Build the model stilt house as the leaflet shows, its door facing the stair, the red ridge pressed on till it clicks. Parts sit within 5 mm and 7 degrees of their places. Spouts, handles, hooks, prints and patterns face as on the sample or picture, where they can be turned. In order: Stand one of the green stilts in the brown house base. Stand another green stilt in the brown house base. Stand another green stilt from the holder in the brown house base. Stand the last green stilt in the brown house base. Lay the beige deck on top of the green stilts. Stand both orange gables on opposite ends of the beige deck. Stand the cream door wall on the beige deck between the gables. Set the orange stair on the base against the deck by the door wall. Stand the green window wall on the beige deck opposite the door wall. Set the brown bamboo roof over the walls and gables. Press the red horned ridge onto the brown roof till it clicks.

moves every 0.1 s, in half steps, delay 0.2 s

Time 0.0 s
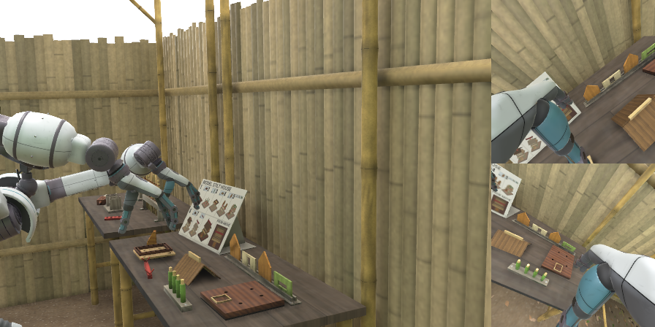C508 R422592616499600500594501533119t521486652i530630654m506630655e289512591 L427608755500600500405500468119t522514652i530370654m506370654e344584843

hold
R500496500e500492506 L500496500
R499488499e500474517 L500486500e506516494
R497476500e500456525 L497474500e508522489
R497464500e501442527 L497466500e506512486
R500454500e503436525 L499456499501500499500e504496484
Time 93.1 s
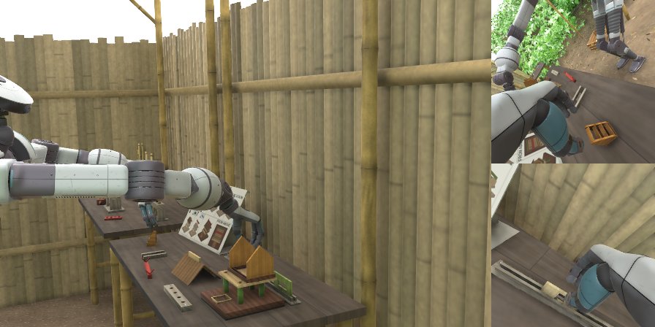C508 R495641722503600502591496542020t521538653i534578654m509578654e424558607 L387639818534594503492500600056t521480653i533404655m509404654e274555799

hold
L500500500
hold
R500504500
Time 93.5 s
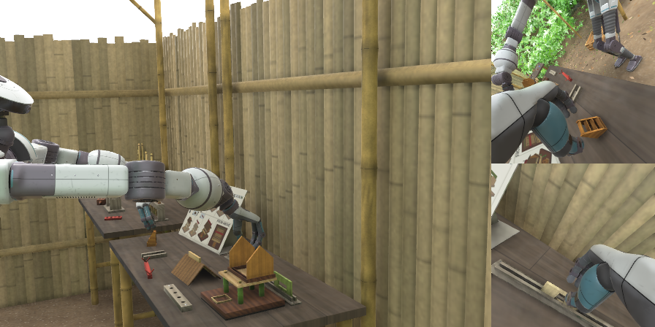C508 R496641722503600502591496542020t521538653i534578654m509578654e424558607 L386641820534594503493500600056t521480653i533404655m509404654e275555799

R500522500
R500542500501500499500t500502500i500499500m500499500
R500544500t500505500i500496500m500495500
R501532499t500505500
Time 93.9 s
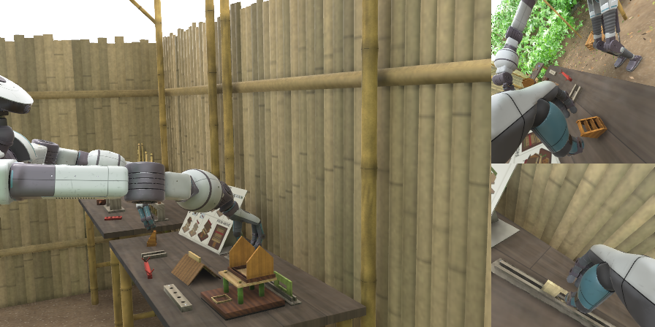C508 R496645722503600503591496542019t521538653i534578654m509578654e424561608 L385641820534594503493500600056t521480653i533404655m509404654e275555799

R500516500t500505500i500496500m500495500
Rt500505500i500496500m500495500
Rt500505500i500496500m500495500
Rt500505500i500495500m500495500
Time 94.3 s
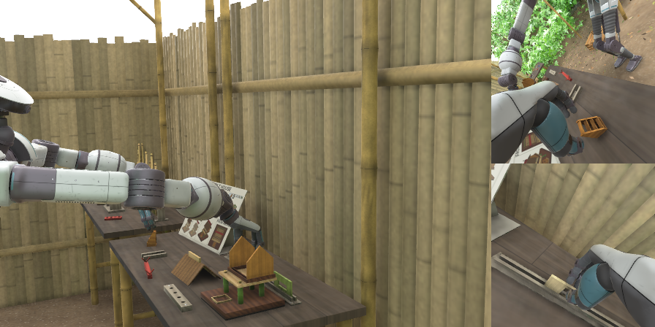C508 R496650722503600503591496542008t521544653i534573654m509572654e423563608 L386641820534594503493500600056t521480653i533404655m509404654e275555799

Rt500500499i500495500m500499500
Ri500497500
Rt501512496i499496498m499495497
Rt502524492i498492496m499490495
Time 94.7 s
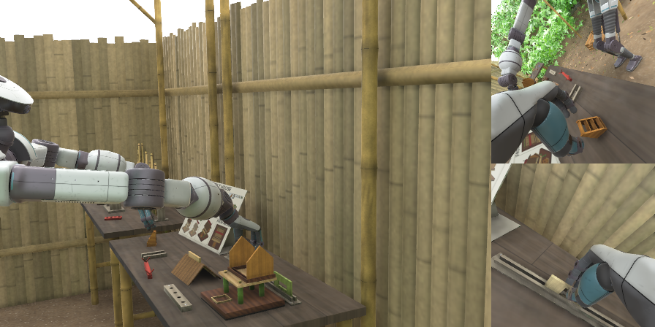C508 R496650722503600503591496542004t521544653i534569655m509569655e423563608 L386641820534594503493500600056t521480653i533404655m509404654e275555799

R500496500t503531488i497488494m499486493
R500480500e503482500
R500462497t503527489m498486493e506470494
R500438492e508458483
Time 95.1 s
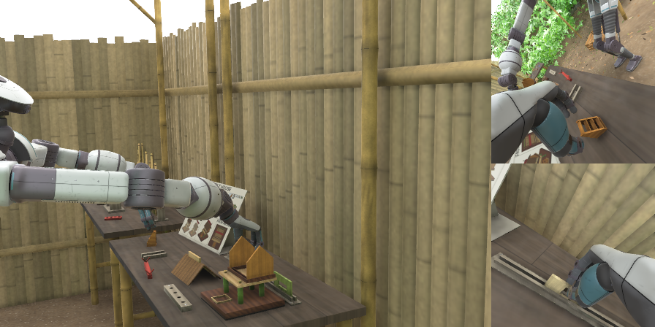C508 R496648722503600503591496542000t522549653i534569654m510569654e423562608 L386641820534594503493500600056t521480653i533404655m509404654e275555799

R497422486
R497406472497500500500
R496406453e513438442
R494406441497500500500e513436431
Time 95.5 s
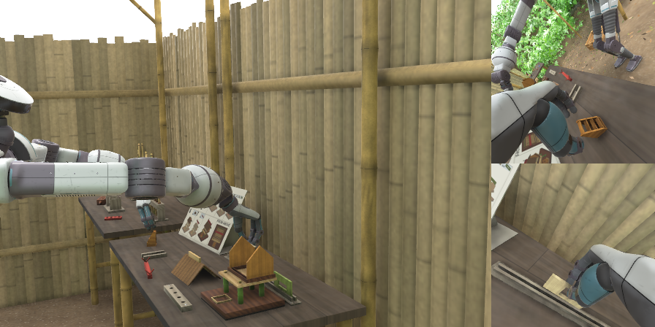C508 R495633718504600502591495542000t521549653i533569654m509569654e425552602 L386641820534594503493500600056t521480653i533404655m509404654e275555799

R493410431497498500500e510438422
R491416424e507444419
R491422418497498500500e501444414
R489430412496498501500e497448412
